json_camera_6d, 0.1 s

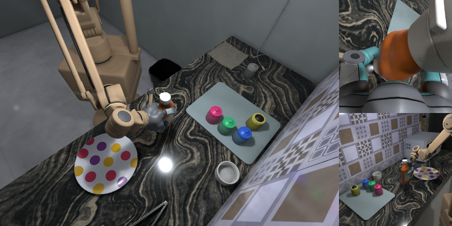R -15 6 685, 63 -12 77, 62 68 -40, 58, tips 0 -45 119, 31 18 117, -32 19 118. Camera 740, 4 -53 -85
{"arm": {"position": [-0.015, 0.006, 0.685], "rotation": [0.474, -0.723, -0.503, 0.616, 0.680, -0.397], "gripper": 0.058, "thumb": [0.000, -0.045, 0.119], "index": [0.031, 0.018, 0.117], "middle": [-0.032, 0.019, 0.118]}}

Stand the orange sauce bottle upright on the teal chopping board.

{"arm": {"position": [0.020, -0.025, 0.699], "rotation": [0.520, -0.663, -0.538, 0.493, 0.748, -0.444], "gripper": 0.043, "thumb": [0.000, -0.031, 0.115], "index": [0.025, 0.011, 0.114], "middle": [-0.025, 0.012, 0.115]}}
